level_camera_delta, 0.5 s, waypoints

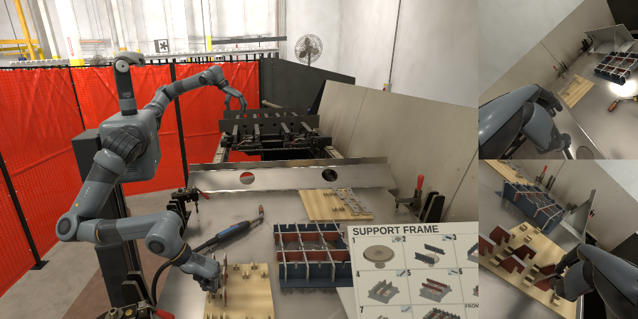R -123 615 610, 0 100 1, 100 0 -3, 0, tips 23 42 121, 25 60 124, 6 44 74, -13 40 66. L -31 229 1383, 0 100 -1, -97 0 23, 45, tips 17 -16 123, 26 -78 125, 6 -77 125, -15 -78 121. Base. Camera 714, -2 34 94, 100 5 0

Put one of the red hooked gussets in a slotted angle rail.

R521427517500501500500t501507497i500494498m500500500r500500500 L500500500t500500500i500499500m500500500r500500500 B500500500
